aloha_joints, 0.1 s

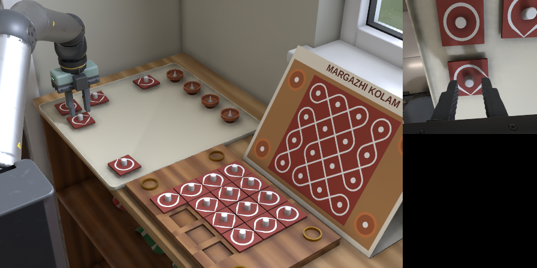R joints 31 53 -10 65 9 62 -39, 573 -391 48, 0 0 -100, -5 -100 0, 31. Torso joints 458. Camera -678 102 851, 68 -48 -56, -58 -82 0
[0.539, 0.929, -0.177, 1.137, 0.159, 1.089, -0.674, 0.28, 0.458]

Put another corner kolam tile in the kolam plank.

[0.541, 0.949, -0.174, 1.143, 0.161, 1.063, -0.675, 0.28, 0.458]
